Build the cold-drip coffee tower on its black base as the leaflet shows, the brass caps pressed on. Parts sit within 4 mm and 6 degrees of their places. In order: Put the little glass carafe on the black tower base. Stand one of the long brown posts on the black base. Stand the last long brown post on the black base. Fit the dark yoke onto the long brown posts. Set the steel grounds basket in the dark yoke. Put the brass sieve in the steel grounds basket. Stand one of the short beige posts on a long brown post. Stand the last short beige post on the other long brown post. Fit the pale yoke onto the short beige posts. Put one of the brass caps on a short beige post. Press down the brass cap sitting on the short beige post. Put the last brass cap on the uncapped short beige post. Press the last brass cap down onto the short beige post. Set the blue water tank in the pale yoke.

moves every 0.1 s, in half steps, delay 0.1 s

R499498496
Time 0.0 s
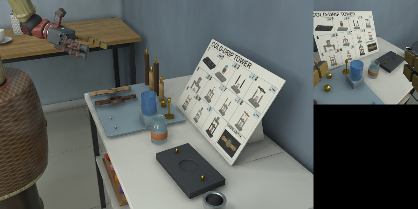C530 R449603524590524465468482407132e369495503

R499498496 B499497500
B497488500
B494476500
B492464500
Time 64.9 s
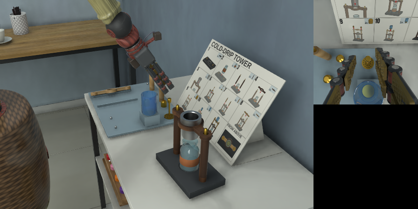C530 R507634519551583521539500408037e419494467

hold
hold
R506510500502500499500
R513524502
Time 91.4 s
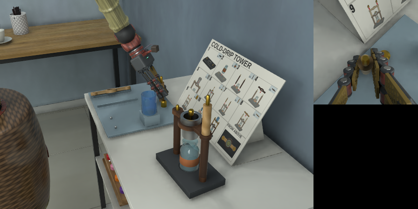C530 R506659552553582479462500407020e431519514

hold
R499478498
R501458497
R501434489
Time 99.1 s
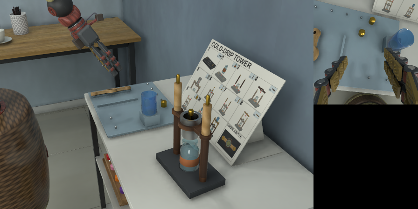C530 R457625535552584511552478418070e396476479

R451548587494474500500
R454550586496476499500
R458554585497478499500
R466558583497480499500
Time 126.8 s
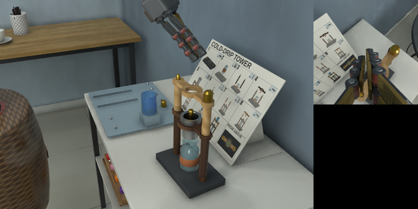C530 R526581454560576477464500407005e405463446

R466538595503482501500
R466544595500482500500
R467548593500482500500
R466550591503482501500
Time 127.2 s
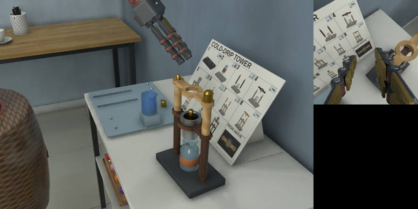C530 R519589474562577484476500403040e405465451

R466552589503484501500
R468554588503484501500
R468556588501484502500
R467556586501484502500
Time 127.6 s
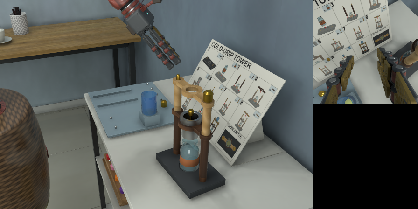C530 R512600494563577492487500401045e409470459

R468556584502484499500
R468558584502484499500e524538553
R468560582503484501500e525538557
R470562581501484502500
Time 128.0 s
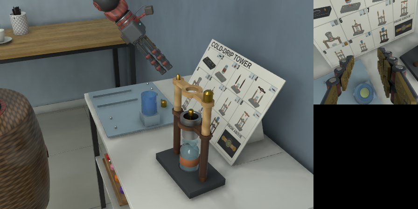C530 R506612512564577498498500400045e412477470

R471564579501484502500
R470566577502486499500
R472572570502486499500
R475578561503488501500
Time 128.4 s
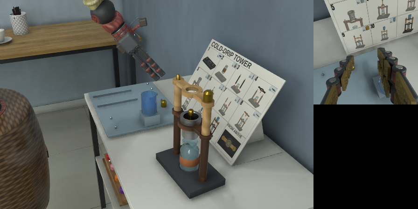C530 R500626530563577505508499400045e416487482

R484584543503492501500
R494586527
R506570511
R512548505
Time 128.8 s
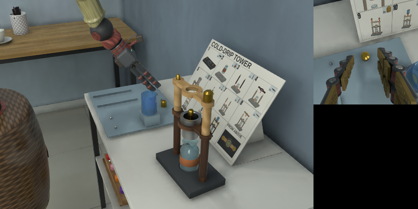C530 R496644540563578508513500401045e419500493

R510522499
hold
R501496496500500500500
R499496496
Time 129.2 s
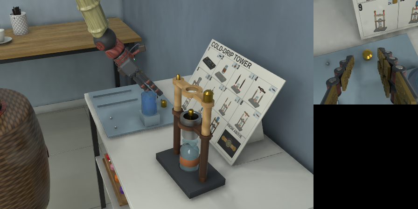C530 R498651541563577509514500401045e422506495

hold
hold
hold
R501496496
hold
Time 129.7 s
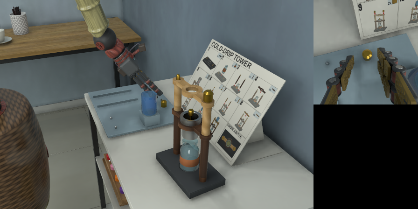C530 R498651541563578508514500401045e422506495

R501496496
hold
R499496496
hold
R503504497
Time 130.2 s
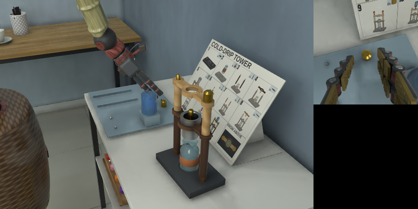C530 R498651541563578508514500401045e422506495

R512516498
R521530500
R530538501
R530538501500500500488
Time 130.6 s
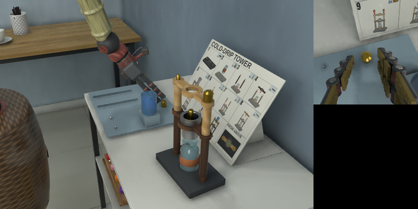C530 R502656541563578508513500401045e424509496

R525528500
R515514499
R506504498
hold
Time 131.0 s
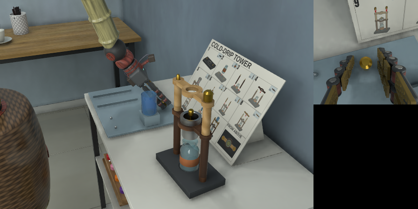C530 R506662542562578508513500401043e429516498

hold
R497496499501500502479
hold
hold
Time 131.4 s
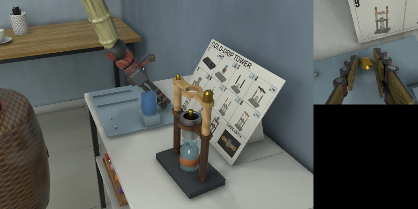C530 R506662542562578508513500401027e429516498

hold
hold
hold
hold
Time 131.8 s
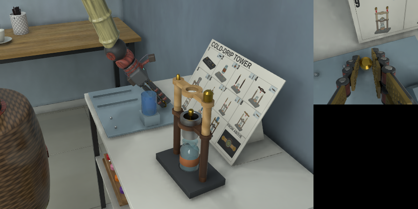C530 R506662542562578508513500401023e429516498

hold
hold
hold
R499478496
R500456494
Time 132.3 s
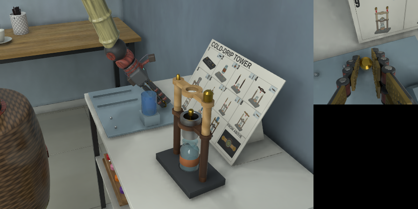C530 R506661542562578508513500401022e429515497

R502428487
R501416470500502500500
R504404454501504497500
R506404441499508498500
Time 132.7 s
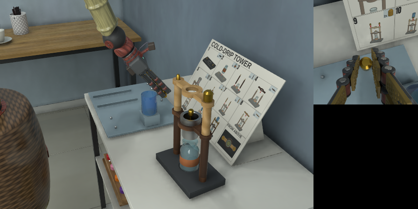C530 R507647538562578508513500401022e426506493

R508402434500508500500
R509404432500508500500
R509404430500508500500
R508406428499508498500
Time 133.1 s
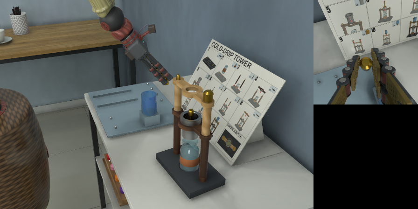C530 R508627525563577506508501400022e421490481

R508406428499508498500
R507410424498510501500
R508414420498512501500
R510420415500512500500
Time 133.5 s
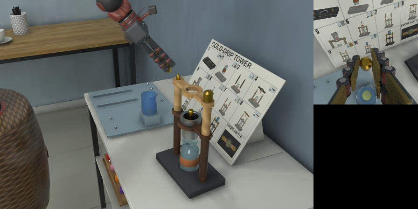C530 R509609510564577502503501400022e413477468

R510424408499512498500
R509428405499514498500
R510432402499516498500
R512438400498518501500
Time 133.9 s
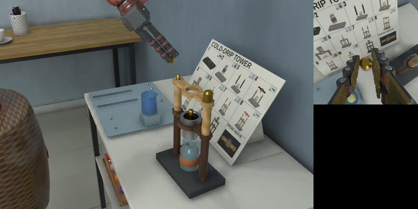C530 R511594492564576497494501400022e405467456

R512444395498518501500
R510452394500518500500
R508468396499518498500
R508484407497518499500
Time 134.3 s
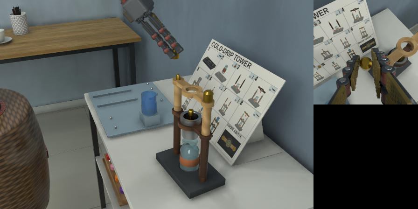C530 R514583471564577490483502402022e397462447

R506510435
R504526467498508501500
R500522487
R499506496
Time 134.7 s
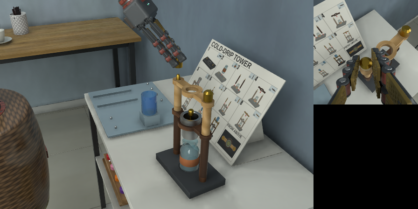C530 R515586459562577485475501403022e398462445

hold
hold
hold
hold
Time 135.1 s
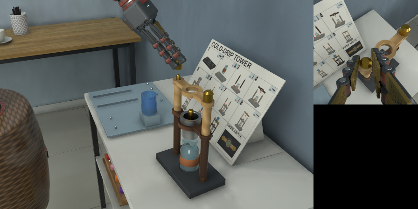C530 R515586459563576484475501403022e398463445

hold
R498498501
hold
R497498499
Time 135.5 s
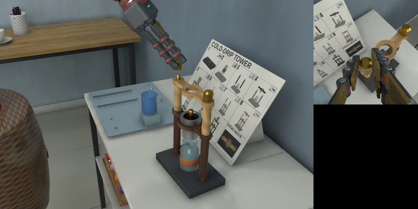C530 R515587459562576484475501403022e399463445

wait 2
R500510500
R500522500
R498526501
R498522501
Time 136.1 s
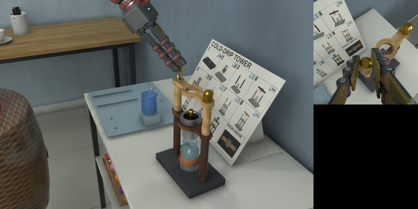C530 R515589460562577484475500403022e401464446

R497522499
R497520499502498499512
R497510499
R497502499500500500500
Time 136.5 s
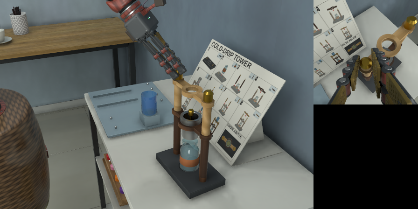C530 R515595460563576485475501403022e403466447

hold
hold
hold
hold
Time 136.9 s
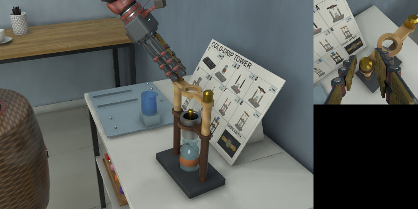C530 R515595460563576484475501403035e404466447

hold
hold
hold
R501482497
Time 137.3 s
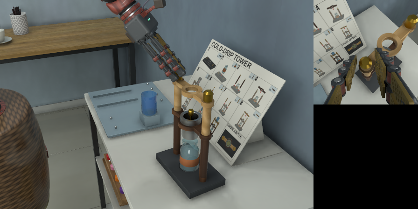C530 R515595460563576484475501403035e403466447

R504466499
R511460501
R515468501
R511482501
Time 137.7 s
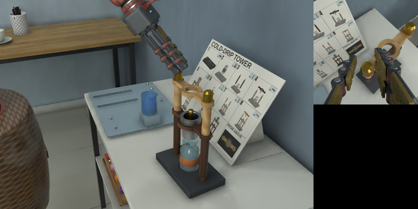C530 R517589460563576485475501403035e402464446

R504492501
hold
R497496499500500500465
hold
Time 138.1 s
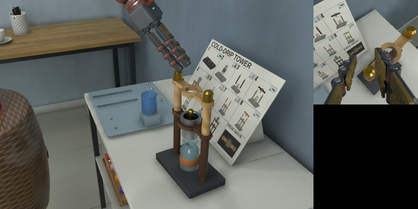C530 R518588460562577485475501403035e402464446

hold
hold
hold
hold
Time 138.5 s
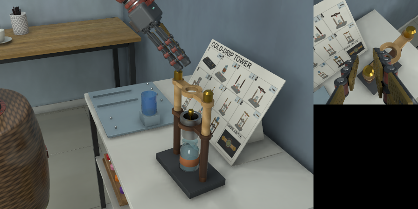C530 R518588460562577485475501403024e402464446

hold
hold
hold
hold
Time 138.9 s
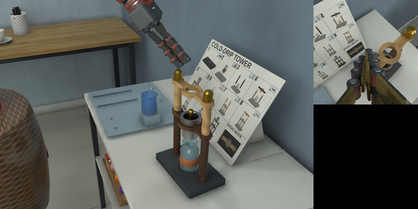C530 R518588460562577485475501403000e402464446

R499498498
R499506498
R497514499
R497522497
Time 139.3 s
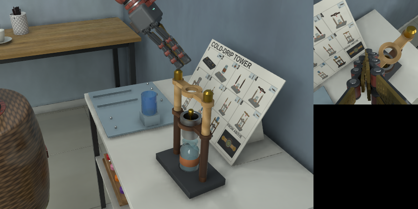C530 R518589460562577484475501403000e403464446

R494530496
R496542493
R496552493
R496554493
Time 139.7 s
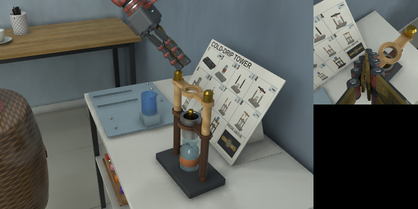C530 R518590460564575484475501403000e404465447

hold
hold
hold
R496534495
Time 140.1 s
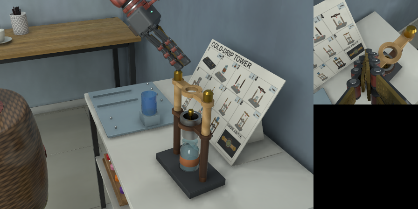C530 R518590460565575484475501403000e404465447

R497510497
R500472500
R494436508501498502540
R469426535502492499540
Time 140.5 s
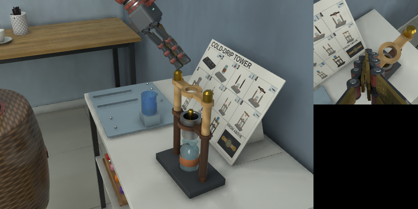C530 R518587461562577484475500403000e403464446

R439452558503488501540
R427494574501484504540
R433530578501482504540
R438558575499484504540
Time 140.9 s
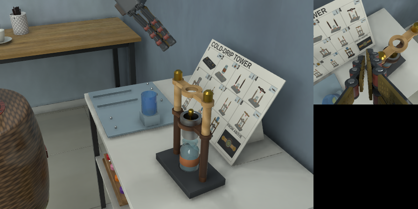C530 R506580473563577491484501401006e391460444

R441570570499484504540
R441574565502484506540
R443574563502484506540
R444576562502484506540
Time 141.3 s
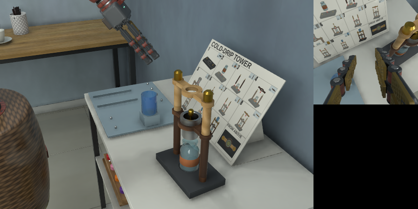C530 R495595488561579497495500400041e393463449

R446580562501482504536
R451582562501484504500
R454584559502484506500e534542554
R463586556502486506500
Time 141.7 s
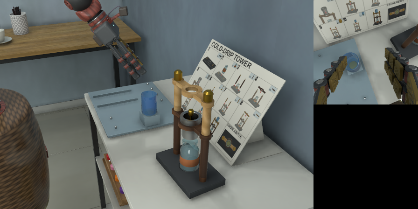C530 R484612502559581503506499400077e398470457

R474586550501488504500
R490570535501492502500
R501550516
R504524505503498501500
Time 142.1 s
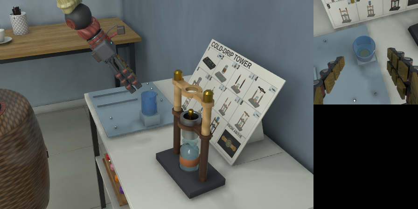C530 R480628511557582507513499401081e404480468

hold
R499496498
hold
R502500499
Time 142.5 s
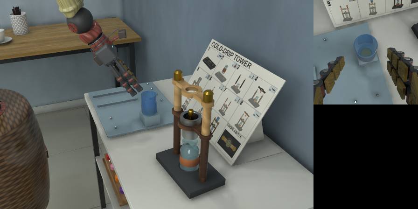C530 R481630512557582508514500401081e406482469

R510512499
R521526500
R535546503
R544562505
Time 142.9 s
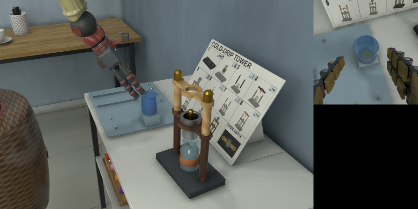C530 R484634512557582508514500401081e408485470

R546566504
R541560504502500499485
R532544502
R521530500
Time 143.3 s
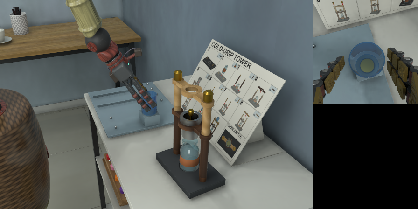C530 R493648514556582508513500401081e417497476

R510512499
hold
hold
R497498497500498500487
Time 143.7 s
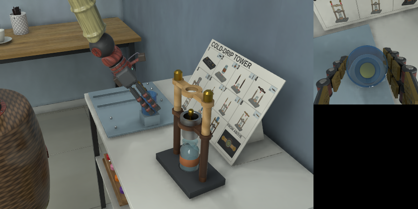C530 R496651514557582508513500401066e420501477

hold
R499498498500500500500
hold
hold
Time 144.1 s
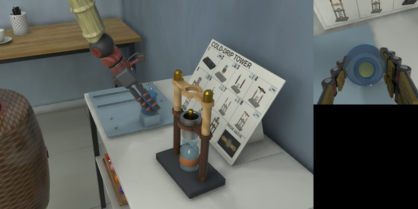C530 R495651514557582508514500401055e420501477

hold
R499476498500500500497
R499456498
R501436497
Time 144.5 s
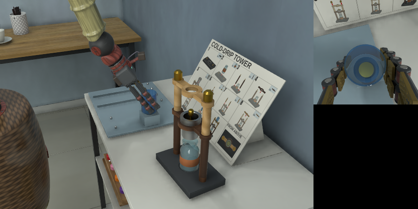C530 R495649514556582508514500401055e420500477

R502426493502502499500
R508410479502504499500
R514402464500508500500
R520396451500510500500
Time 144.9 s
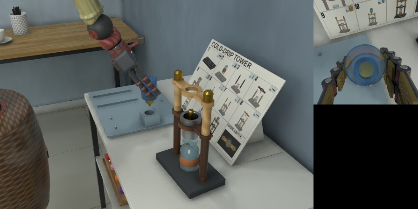C530 R496633512557582507512501401055e416489472

R523398442499512498500
R524400438499514498500
R525402433500514500500
R525402433500516500500
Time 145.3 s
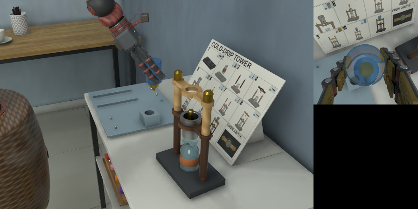C530 R501612500558582503504501400055e410474463

R524402431499516498500
R522402432499516498500
R521404430499516498500
R525406427498516501500
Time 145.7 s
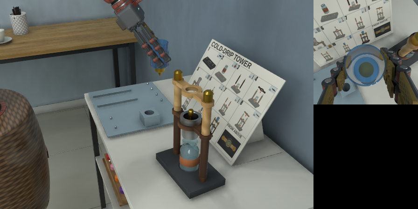C530 R506590485558581497492502400055e399461450

R527410422498516501500
R534418416499518498500
R538432410499520498500
R544454402499522498500
